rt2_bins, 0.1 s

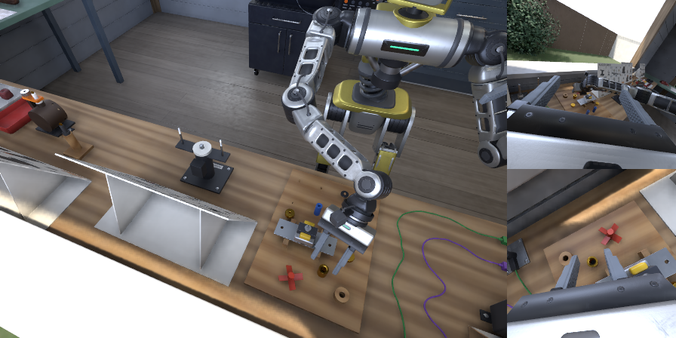R 664 -88 78, 57 -23 -79, -37 -93 0, 46. L 404 178 364, 66 -75 -7, -74 -66 10, 110. Base. Camera 952 -175 716, -61 -19 -77, -30 95 0

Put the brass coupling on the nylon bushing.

0 128 129 128 128 128 128 148 128 128 128 128 128 128 0 128 128 128
